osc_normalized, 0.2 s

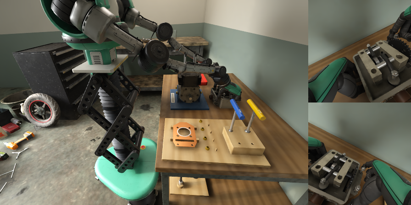R 638 4 817, 1 23 -97, 100 -2 1, 72, tips 15 -12 123, 15 106 123, 7 44 74, -10 40 66, -22 39 59. L 644 151 775, -2 -29 -96, -100 6 1, 13, tips 15 -26 124, 15 -66 125, 6 -43 74, -10 -40 66, -21 -40 59. Base. Camera 313 -736 1242, -11 85 -51, 99 9 -6

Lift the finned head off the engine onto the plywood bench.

[-0.004, -0.002, 0.005, -0.001, -0.002, 0.013, -0.50, 0.000, 0.000, 0.000, 0.000, -0.007, 0.006, 0.000, 0.000, 0.000, 0.000, 0.000, 0.000, 0.000, 0.000, 0.000, 0.000, 0.000, 0.000, 0.000, 0.000, 0.000, 0.89, 0.010, -0.061, -0.008, 0.007, 0.061, -0.009, 0.000, -0.007, 0.001, 0.000, -0.001, -0.006, 0.000, 0.000, 0.000, 0.000, 0.000, 0.000]
